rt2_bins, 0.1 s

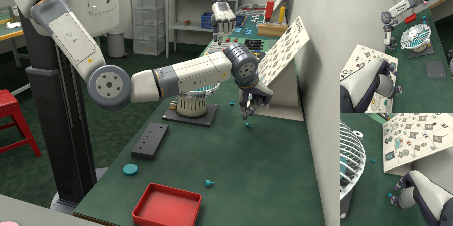R 617 -31 47, 0 1 -100, 49 87 1, 6, tips 16 32 124, 16 63 124, 6 43 70, -10 41 62, -21 39 57. L 460 258 192, -1 0 -100, -50 87 0, 18, tips 15 -24 124, 15 -70 125, 6 -44 74, -10 -40 66, -21 -39 60. Base. Camera 628 -820 459, -28 83 -48, 95 32 0

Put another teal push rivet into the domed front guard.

0 128 128 128 128 128 128 219 128 128 128 128 128 128 128 128 128 128 128 128 128 128 128 128 128 128 128 128 128 208 128 128 128 128 128 128 128 128 128 128 128 128 128 128 128 128 128 128
